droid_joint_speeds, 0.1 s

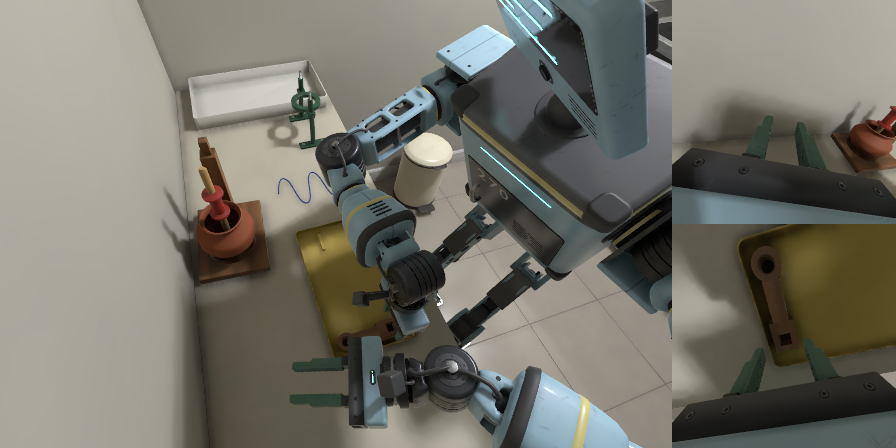R joints 104 3 -83 93 76 -96 99, 433 65 66, 0 1 -100, -20 -98 -1, 53. L joints 125 44 -107 108 0 -33 -83, 664 107 233, 85 -49 -20, -50 -87 -1, 32. Torso joints 377. Base. Camera 678 206 765, -30 -49 -82, -87 49 3

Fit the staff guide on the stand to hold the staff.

[-0.11, 0.02, -0.09, -0.06, -0.12, 0.11, -0.06, 0.51, 0.00, 0.00, 0.00, 0.00, 0.00, 0.00, 0.00, 0.71, 0.000, 0.000, 0.000, 0.00]
